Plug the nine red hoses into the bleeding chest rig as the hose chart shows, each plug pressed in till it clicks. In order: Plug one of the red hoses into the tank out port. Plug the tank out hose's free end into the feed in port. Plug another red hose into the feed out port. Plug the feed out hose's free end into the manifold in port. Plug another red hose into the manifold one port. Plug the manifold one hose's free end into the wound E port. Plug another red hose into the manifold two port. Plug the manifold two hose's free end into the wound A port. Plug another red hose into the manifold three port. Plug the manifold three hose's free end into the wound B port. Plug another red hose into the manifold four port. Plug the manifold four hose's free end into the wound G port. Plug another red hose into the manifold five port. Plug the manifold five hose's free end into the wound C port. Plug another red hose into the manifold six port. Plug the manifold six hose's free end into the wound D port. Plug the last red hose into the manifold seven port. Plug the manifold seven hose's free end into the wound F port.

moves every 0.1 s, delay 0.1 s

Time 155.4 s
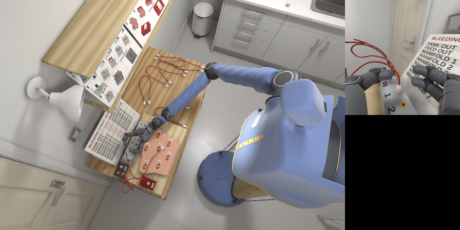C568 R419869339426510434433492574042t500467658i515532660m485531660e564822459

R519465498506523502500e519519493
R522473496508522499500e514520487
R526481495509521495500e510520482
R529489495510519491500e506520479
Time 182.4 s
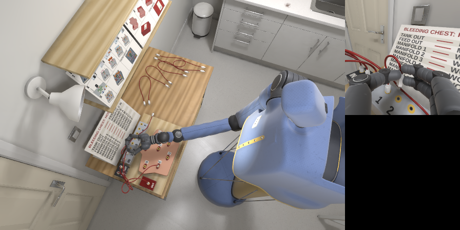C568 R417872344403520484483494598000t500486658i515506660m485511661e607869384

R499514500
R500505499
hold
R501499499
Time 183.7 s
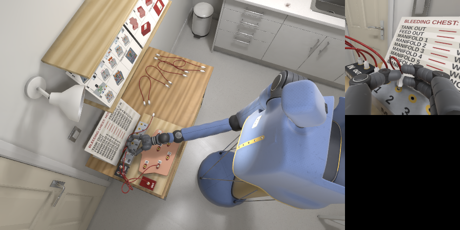C568 R418879345403520484483494598000t500486658i515506660m485511661e608869385

R498503499
R498503499
R498503499
R498504499
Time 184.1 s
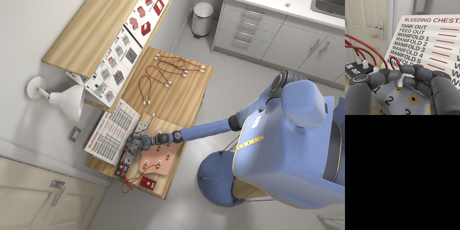C568 R417880345403520484483494598000t500486658i515506660m485511661e607869384

R500499499
hold
R500499499
hold
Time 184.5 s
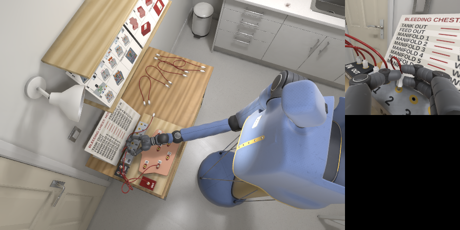C568 R416881344403520484483494598000t500486658i515506660m485510661e607869384

hold
hold
hold
R500501499500500502500
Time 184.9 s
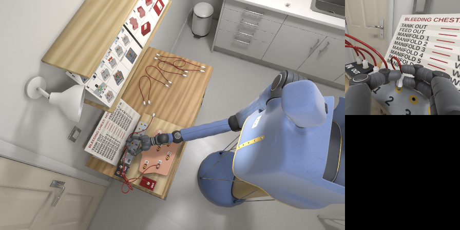C568 R416881344403520484483494598000t500486658i515506660m485510661e607869384

R502504499500500504500
R504506499500500505500
R504509499500500505500
R505510499499500505500
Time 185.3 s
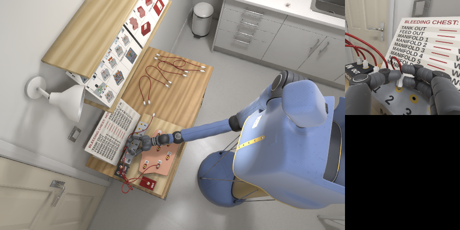C568 R417881344402515484483493598000t500486658i515506660m485510661e608869384

R505511500499500504500
R505511500500500503500
R504512500500500502500
R504512500500500502500
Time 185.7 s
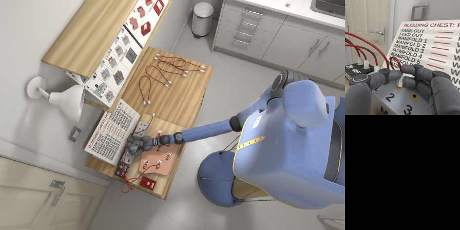C568 R418881344402509484484494598000t500486658i515506660m485511661e609869383

hold
R503512500501500501500
R503512500501500501500
R504512500500500501500
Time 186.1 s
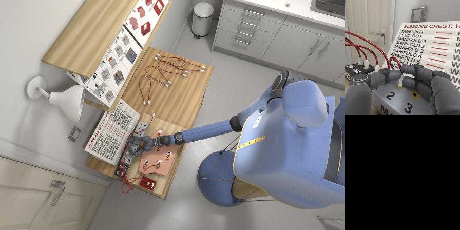C568 R419882345401506484484494598000t500486658i515505660m485511661e610870383

hold
hold
R501499499500500501500t500511494i500494496m500489494
R502500498t500501497i500505499m500499497
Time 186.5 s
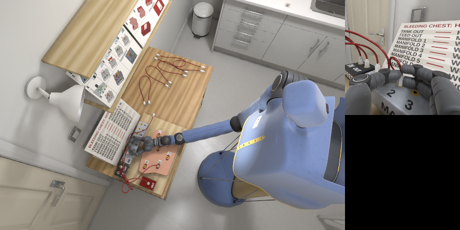C568 R419883345401505484484494599000t500486658i515505659m485511661e611870383

R502500498501500501500t500489501i500519501m500513499
Rt500481501i500524501m500514499
R502500499t500480502i500520501m500519500
R502499499t500489500m500512500
